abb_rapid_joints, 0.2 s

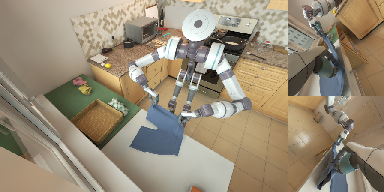R joints 51 57 -27 127 84 -64 -50, 577 -173 942, 33 12 -93, 0 99 12, 0, tips 23 65 149, 29 83 154, 6 53 150. L joints 46 46 -29 121 73 -65 -52, 597 129 860, 34 -11 -93, 0 99 -12, 0, tips 24 -65 149, 30 -85 154, 7 -54 151. Torso joints 450. Base. Camera 1301 172 1859, -60 -36 -71, -48 88 -4
T_ROB_R: MoveAbsJ [51.0,57.2,-27.2,126.6,84.1,-63.6,-49.6], vmax, fine, tool0;
T_ROB_R: g_MoveTo 0.0;
T_ROB_R: Set_thumb [23.4,64.6,148.7];
T_ROB_R: Set_index [29.3,82.9,153.9];
T_ROB_R: Set_middle [6.3,52.8,150.2];
T_ROB_L: MoveAbsJ [46.4,46.5,-28.9,121.5,73.1,-64.7,-52.4], vmax, fine, tool0;
T_ROB_L: g_MoveTo 0.0;
T_ROB_L: Set_thumb [24.0,-65.0,148.7];
T_ROB_L: Set_index [30.5,-85.1,153.9];
T_ROB_L: Set_middle [7.1,-53.7,150.7];
Set_torso [449.8];
Set_base [0.0,0.0,0.0];

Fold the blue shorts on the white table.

T_ROB_R: MoveAbsJ [56.9,54.3,-29.0,121.9,88.1,-69.7,-48.3], vmax, fine, tool0;
T_ROB_R: Set_thumb [24.6,78.5,141.3];
T_ROB_R: Set_index [29.2,67.9,149.0];
T_ROB_R: Set_middle [6.6,51.0,149.1];
T_ROB_L: MoveAbsJ [49.7,45.5,-29.8,118.5,77.1,-68.7,-51.6], vmax, fine, tool0;
T_ROB_L: Set_thumb [24.4,-78.3,142.1];
T_ROB_L: Set_index [29.8,-71.9,150.6];
T_ROB_L: Set_middle [6.6,-50.7,149.2];
